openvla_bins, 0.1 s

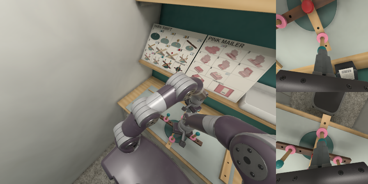R 250 276 596, 0 66 75, -97 -17 15, 0. L 390 150 705, 14 61 78, -29 -72 63, 0. Base. Camera 814, 0 -66 -75

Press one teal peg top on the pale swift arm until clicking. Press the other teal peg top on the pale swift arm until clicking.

128 130 130 128 128 128 0 128 130 130 128 128 128 0 128 128 128
